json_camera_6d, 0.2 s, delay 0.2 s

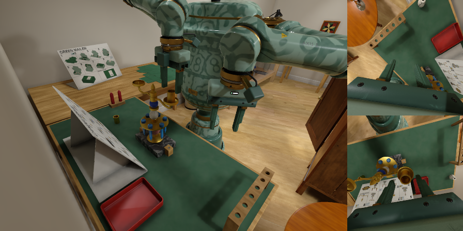R -8 -97 559, -3 84 54, 70 41 -59, 56. L 136 26 452, -3 84 54, -99 -9 8, 50. Base. Camera 546, 3 -84 -54
{"right": {"position": [-0.008, -0.097, 0.559], "rotation": [0.718, -0.361, 0.594, 0.695, 0.406, -0.593], "gripper": 0.056}, "left": {"position": [0.136, 0.026, 0.452], "rotation": [-0.118, 0.537, -0.835, -0.993, -0.087, 0.084], "gripper": 0.050}, "base": [0.000, 0.000, 0.000]}

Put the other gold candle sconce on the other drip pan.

{"right": {"position": [-0.066, -0.117, 0.558], "rotation": [0.489, -0.442, 0.752, 0.872, 0.286, -0.398], "gripper": 0.056}, "left": {"position": [0.136, 0.026, 0.452], "rotation": [-0.118, 0.537, -0.835, -0.993, -0.087, 0.084], "gripper": 0.050}, "base": [0.000, 0.000, 0.000]}
